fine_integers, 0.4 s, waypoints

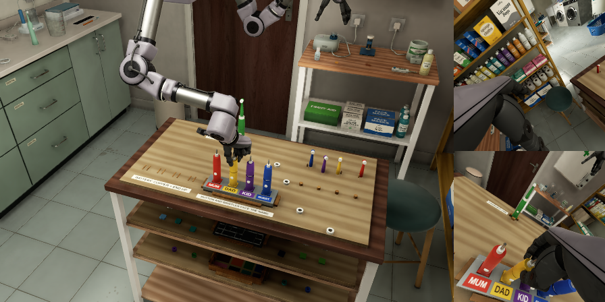R 329 -380 148, 0 0 -100, 18 98 0, 20, tips 15 30 124, 22 65 125, 5 63 125, -11 40 63, -27 38 57. L 521 279 461, 0 0 -100, -100 0 0, 96, tips 15 12 123, 26 -105 124, 5 -106 125, -16 -106 122, -40 -102 103. Base. Camera 679 -1402 953, -28 77 -58, 94 35 0
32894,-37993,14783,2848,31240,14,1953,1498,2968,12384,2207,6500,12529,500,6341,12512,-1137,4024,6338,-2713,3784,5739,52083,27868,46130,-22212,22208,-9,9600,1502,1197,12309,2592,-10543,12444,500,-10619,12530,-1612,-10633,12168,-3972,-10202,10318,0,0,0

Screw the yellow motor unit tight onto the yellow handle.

32683,-37987,14742,16053,27000,-30,485,1588,4038,12084,2204,5866,12321,500,5836,12311,-1142,4028,5849,-2715,3783,5455,52013,27850,46131,-22218,22211,-1,9600,1500,1197,12309,2592,-10542,12444,500,-10619,12530,-1612,-10633,12168,-3972,-10202,10318,42,-11,-1
